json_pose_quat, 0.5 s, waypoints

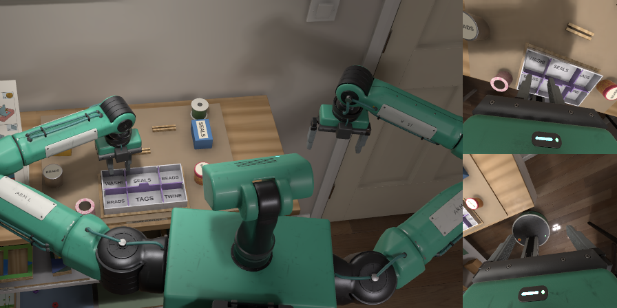R 451 -217 304, 0 0 -100, 0 -100 0, 110. L 479 316 108, -1 0 -100, 36 -93 -1, 34. Base. Camera -623 136 1570, 63 -6 -78, 3 -99 10
{"right": {"position": [0.451, -0.217, 0.304], "rotation": [0.000, 1.000, 0.000, -0.001], "gripper": 0.110}, "left": {"position": [0.479, 0.316, 0.108], "rotation": [0.002, -0.983, -0.183, 0.003], "gripper": 0.034}, "base": [0.000, 0.000, 0.000]}

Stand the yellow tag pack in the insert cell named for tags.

{"right": {"position": [0.452, -0.216, 0.304]}, "left": {"position": [0.537, 0.394, 0.109], "rotation": [0.005, -0.891, -0.455, 0.000]}}
